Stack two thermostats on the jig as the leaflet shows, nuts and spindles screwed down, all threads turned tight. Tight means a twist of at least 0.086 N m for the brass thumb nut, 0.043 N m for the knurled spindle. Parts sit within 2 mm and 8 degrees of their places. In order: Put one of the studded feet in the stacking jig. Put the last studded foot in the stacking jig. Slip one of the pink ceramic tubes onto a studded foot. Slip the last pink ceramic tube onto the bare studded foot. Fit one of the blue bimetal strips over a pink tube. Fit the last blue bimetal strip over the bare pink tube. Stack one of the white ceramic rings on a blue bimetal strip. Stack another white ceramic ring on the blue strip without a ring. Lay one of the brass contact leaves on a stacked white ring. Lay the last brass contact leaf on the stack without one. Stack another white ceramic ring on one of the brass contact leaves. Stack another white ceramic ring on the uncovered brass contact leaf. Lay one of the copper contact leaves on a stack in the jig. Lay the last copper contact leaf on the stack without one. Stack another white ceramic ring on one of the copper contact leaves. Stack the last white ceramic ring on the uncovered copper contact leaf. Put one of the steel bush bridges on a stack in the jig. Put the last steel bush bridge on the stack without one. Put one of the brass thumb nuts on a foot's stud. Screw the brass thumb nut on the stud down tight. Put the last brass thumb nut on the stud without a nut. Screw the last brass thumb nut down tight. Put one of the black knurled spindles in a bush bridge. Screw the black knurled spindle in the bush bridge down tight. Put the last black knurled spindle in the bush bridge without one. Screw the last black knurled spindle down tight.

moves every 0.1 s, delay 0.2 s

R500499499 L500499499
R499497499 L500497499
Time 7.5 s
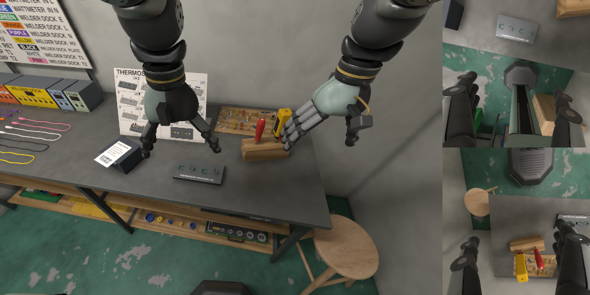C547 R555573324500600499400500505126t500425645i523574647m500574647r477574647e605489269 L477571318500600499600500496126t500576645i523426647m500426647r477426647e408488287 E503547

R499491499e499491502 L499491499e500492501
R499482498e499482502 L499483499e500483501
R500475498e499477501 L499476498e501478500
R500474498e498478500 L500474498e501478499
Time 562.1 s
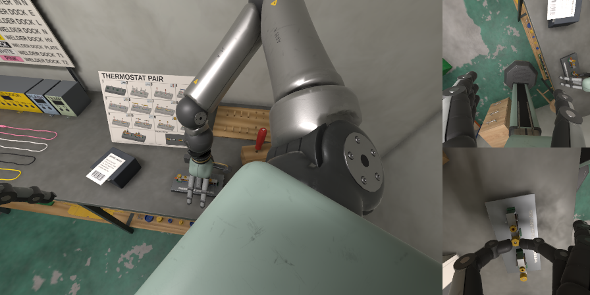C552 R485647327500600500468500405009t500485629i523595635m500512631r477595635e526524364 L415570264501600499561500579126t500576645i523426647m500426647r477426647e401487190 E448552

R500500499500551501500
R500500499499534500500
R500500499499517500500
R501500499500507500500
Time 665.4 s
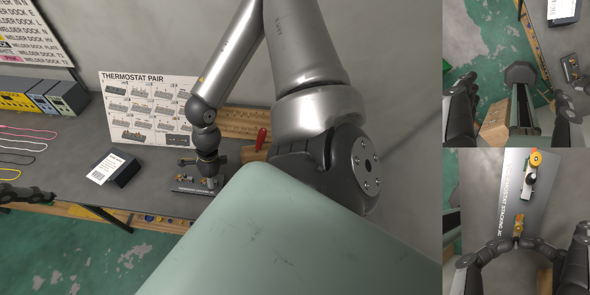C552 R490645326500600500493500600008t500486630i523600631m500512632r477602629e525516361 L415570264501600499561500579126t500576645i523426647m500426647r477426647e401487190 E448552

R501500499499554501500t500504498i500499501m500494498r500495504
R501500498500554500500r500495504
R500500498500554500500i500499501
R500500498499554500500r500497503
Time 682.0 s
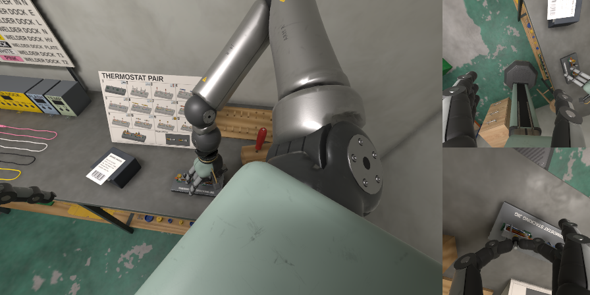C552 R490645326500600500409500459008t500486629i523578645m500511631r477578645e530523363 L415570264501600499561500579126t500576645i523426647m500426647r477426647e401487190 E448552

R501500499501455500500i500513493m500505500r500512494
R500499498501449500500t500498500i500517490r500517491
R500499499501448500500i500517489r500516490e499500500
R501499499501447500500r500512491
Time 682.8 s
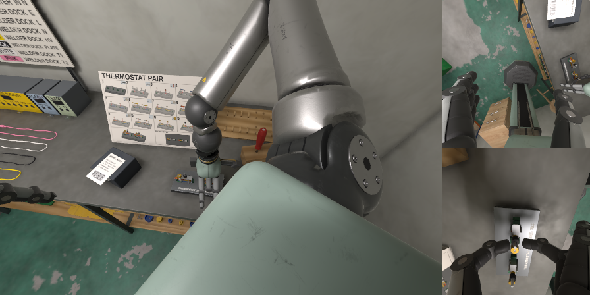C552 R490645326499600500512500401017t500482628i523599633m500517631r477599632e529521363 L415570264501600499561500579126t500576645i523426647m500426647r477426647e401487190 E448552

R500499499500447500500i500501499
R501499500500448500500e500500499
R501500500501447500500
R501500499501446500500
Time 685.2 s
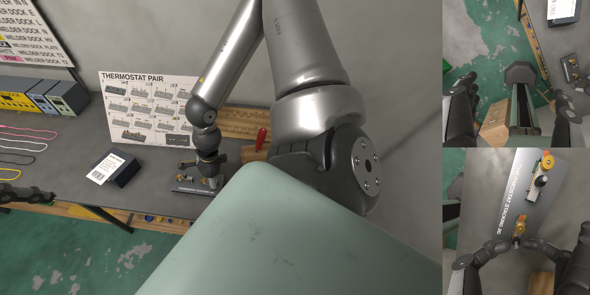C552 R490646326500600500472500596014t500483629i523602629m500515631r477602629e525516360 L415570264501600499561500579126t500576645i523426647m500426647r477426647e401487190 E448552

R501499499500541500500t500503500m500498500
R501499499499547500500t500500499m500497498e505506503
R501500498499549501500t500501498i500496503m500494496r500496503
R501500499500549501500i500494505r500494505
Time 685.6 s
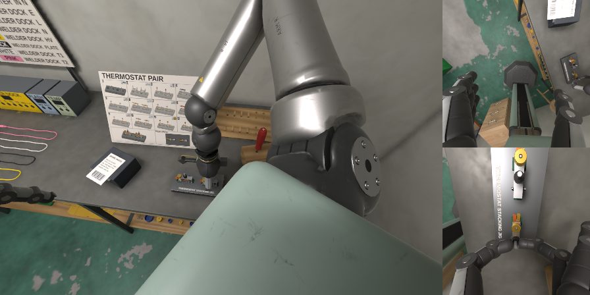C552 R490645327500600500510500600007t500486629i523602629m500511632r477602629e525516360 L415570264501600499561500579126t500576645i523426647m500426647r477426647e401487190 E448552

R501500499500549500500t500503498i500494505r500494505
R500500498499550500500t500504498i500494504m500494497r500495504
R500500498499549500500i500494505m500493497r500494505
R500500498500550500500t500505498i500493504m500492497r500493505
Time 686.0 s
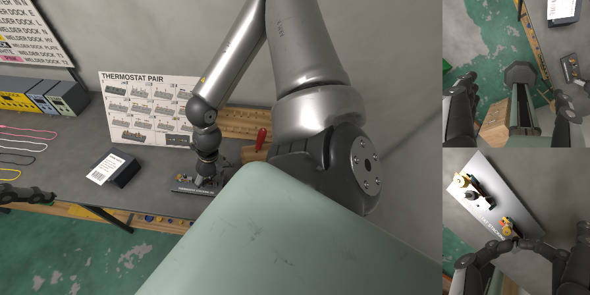C552 R490646326500600500574500567007t500486629i523597633m500510630r477597633e527518361 L415570264501600499561500579126t500576645i523426647m500426647r477426647e400487190 E448552

R500500499500549500500i500494504m500491496
R500500499500549500500
R500500499499550500500t500506497i500494503m500489495r500496502
R500500498499549501500t500507496i500494504m500489494r500495503
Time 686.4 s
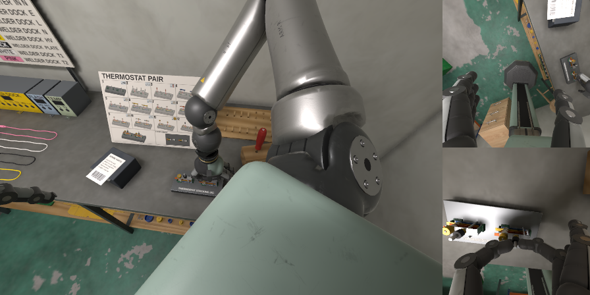C552 R490646326500600500600500499007t500486629i523589639m500511631r477590639e527519362 L415570264501600499561500579126t500576645i523426647m500426647r477426647e401487190 E448552

R500500498500549501500i500493504m500488493r500494503
R500500499500550500500i500494503r500494503
R500500499499549500500i500497501r500495502
R500500499499550500500i500497501r500495502e503505502
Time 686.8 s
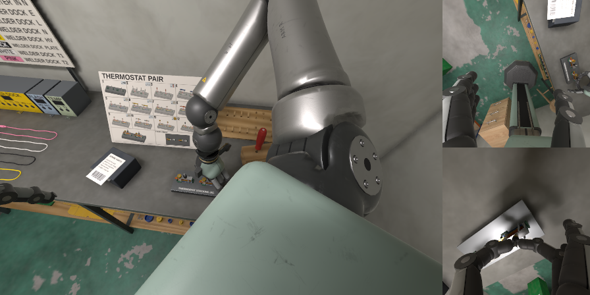C552 R490646326499600500572500431007t500486629i523583643m500510631r477585642e528520362 L415570264501600499561500579126t500576645i523426647m500426647r477426647e400487190 E448552

R500500499500549500500
R500500499500549500500
R500500499499550500500
R500500499499550500500
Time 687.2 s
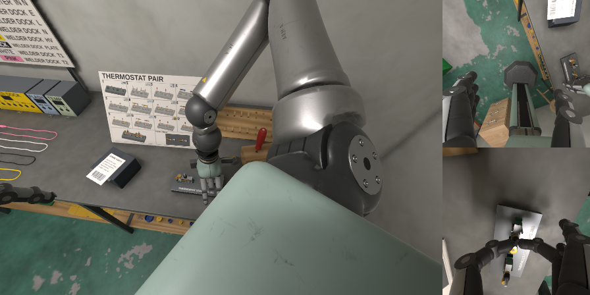C552 R490646326500600500507500400007t500486629i523579645m500510631r477579644e529521363 L415570264501600499561500579126t500576645i523426647m500426647r477426647e401487190 E448552

R500500499500547500500
R500500499500533500500
R500500499500517501500
R500500499500507501500
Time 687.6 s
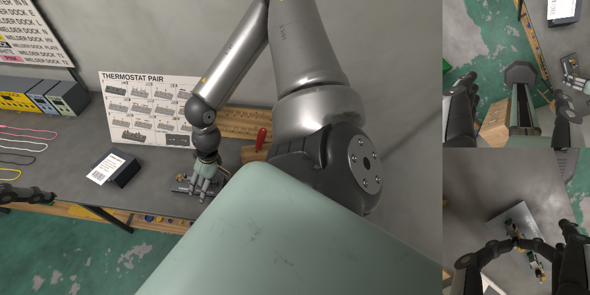C552 R490646326500600500438500421007t500486629i523578645m500511631r477578645e529522363 L415570264501600499561500579126t500576645i523426647m500426647r477426647e401487190 E448552

R501500499500502500500
R500499499500499500500
hold
hold
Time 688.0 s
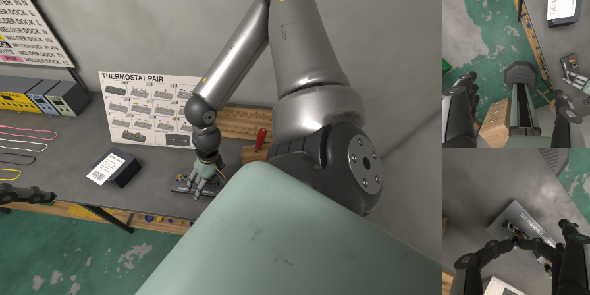C552 R490646326500600500426500432007t500486629i523578645m500510631r477578645e529522363 L415570264501600499561500579126t500576645i523426647m500426647r477426647e401487190 E448552

hold
hold
R500499499500504500500t500508495m500488493
R500499499500507500500m500487493
R501500499500508500500
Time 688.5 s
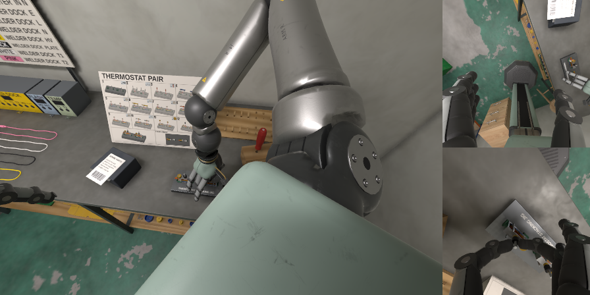C552 R490646326500600500427500431007t500486629i523578645m500510631r477578645e530522363 L415570264501600499561500579126t500576645i523426647m500426647r477426647e401487190 E448552

R501500499500508500500
R501499499500508500500
R501500499500508500500
R500500499500506500500
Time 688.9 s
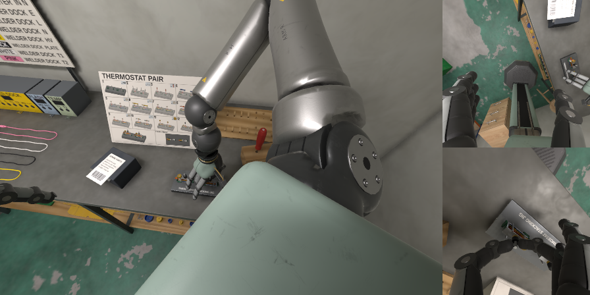C552 R490646326500600500420500440007t500486629i523578645m500510631r477578645e530522363 L415570264501600499561500579126t500576645i523426647m500426647r477426647e401487190 E448552

R500500499500504500500
R500499499500500500500
hold
hold
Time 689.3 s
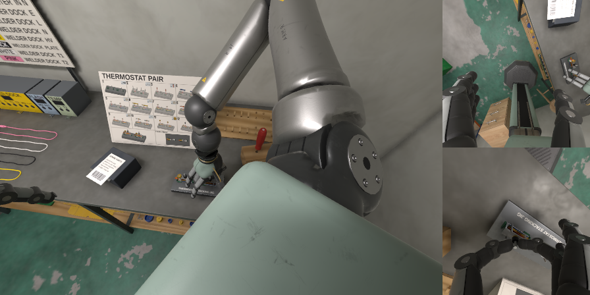C552 R490646326500600500415500447006t500486629i523578645m500510631r477578645e530522363 L415570264501600499561500579126t500576645i523426647m500426647r477426647e401487190 E448552

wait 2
Rm500489494
Rt500503498m500495498
Rt500499500m500500501
Rm500501500
Rt500499500
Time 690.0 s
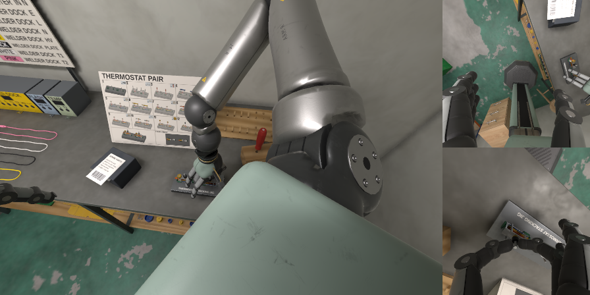C552 R490645326500600500416500446007t500486629i523578645m500510631r477578645e530522363 L415570264501600499561500579126t500576645i523426647m500426647r477426647e401487190 E448552

Rt500498500m500502500
Rt500496500i500510495m500505500r500510495
Rt500493500i500516491m500508500r500514492
Rt500491501i500516490m500510500r500514492
Rt500490500i500513491m500510500r500512492
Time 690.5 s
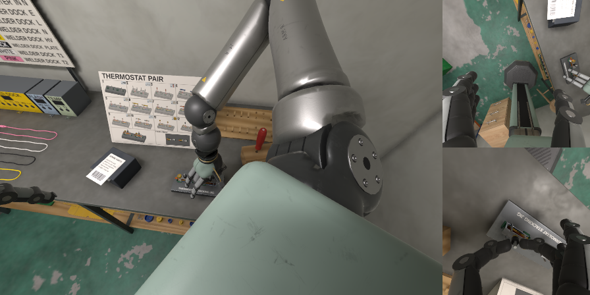C552 R490645326500600500416500446013t500483629i523584642m500513631r477583642e530522363 L415570264501600499561500579126t500576645i523426647m500426647r477426647e401487190 E448552

Rt500494500i500509493r500509493
Ri500506495r500508494
Ri500504497
Rr500503497
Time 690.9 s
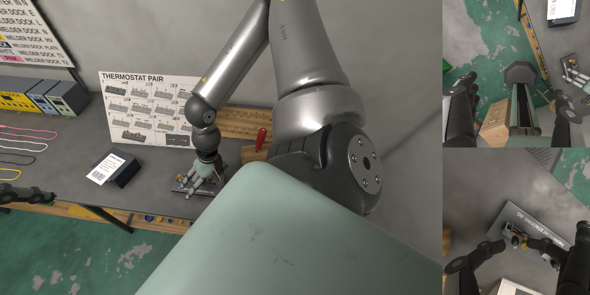C552 R490645326500600500416500446032t500474629i523600632m500524631r477598633e530522363 L415570264501600499561500579126t500576645i523426647m500426647r477426647e401487190 E448552

Rr500501499
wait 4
R501497499
R501495499
R501493499
R500491499
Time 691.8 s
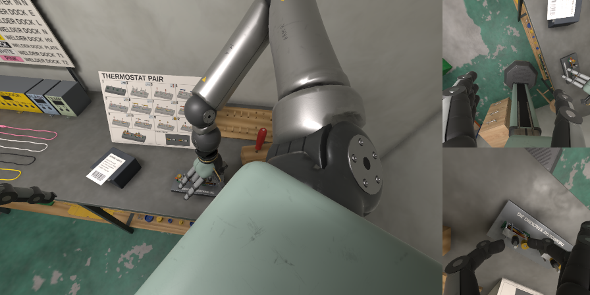C552 R490645326500600500416500446034t500473629i523603629m500525631r477603629e530522363 L415570264501600499561500579126t500576645i523426647m500426647r477426647e401487190 E448552

R499490499e509502501
R500489501e516510503
R499486505e518506502
R497483510
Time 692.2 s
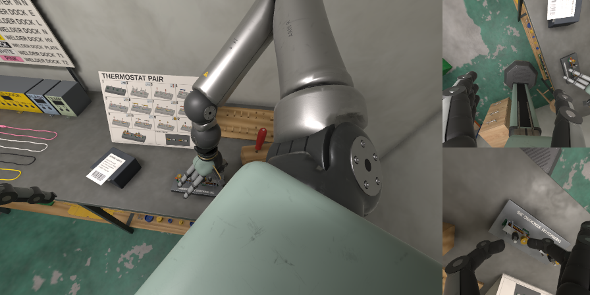C552 R490642326500600500416500446034t500473629i523603629m500525631r477603629e533521363 L415570264501600499561500579126t500576645i523426647m500426647r477426647e401487190 E448552

R495477514
R494470516
R493468515
R494469514
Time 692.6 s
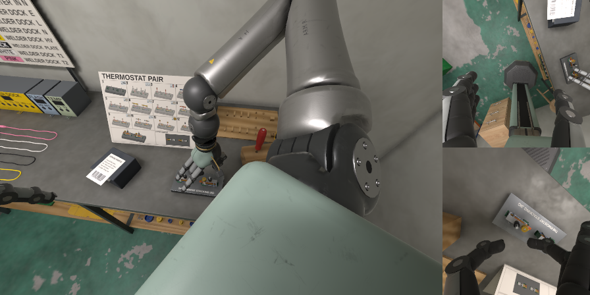C552 R488635330500600500416499446034t500473629i523603629m500525631r477603629e541521362 L415570264501600499561500579126t500576645i523426647m500426647r477426647e400487190 E448552

R496474511
R497481507
R498490503
hold
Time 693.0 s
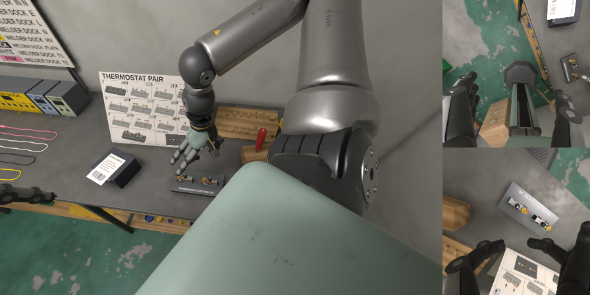C552 R486622337499600500416499446034t500473629i523603629m500525631r477603629e548516359 L415570264501600499561500579126t500576645i523426647m500426647r477426647e400487190 E448552

hold
hold
hold
hold
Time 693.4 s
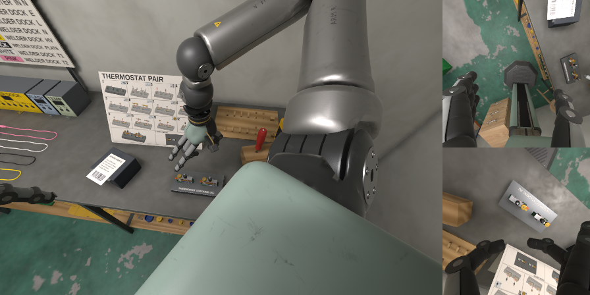C552 R485620338500600500416500446034t500473629i523603629m500525631r477603629e549515358 L415570264501600499561500579126t500576645i523426647m500426647r477426647e401487190 E448552

hold
hold
hold
hold
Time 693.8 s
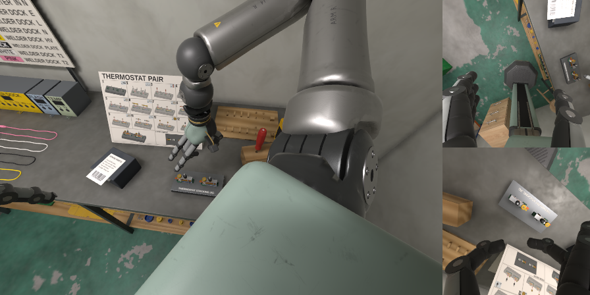C552 R485620338500600500416500446034t500473629i523603629m500525631r477603629e548515358 L415570264501600499561500579126t500576645i523426647m500426647r477426647e400487190 E448552

hold
hold
hold
hold
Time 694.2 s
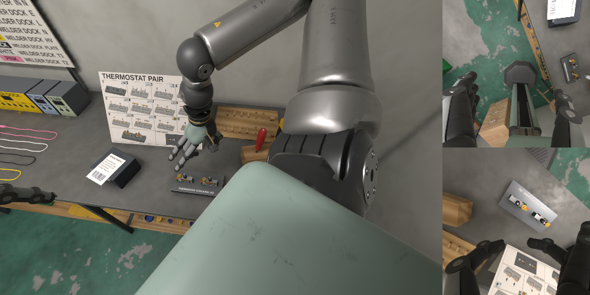C552 R485620338500600500416500446034t500473629i523603629m500525631r477603629e548515358 L415570264501600499561500579126t500576645i523426647m500426647r477426647e400487190 E448552

done
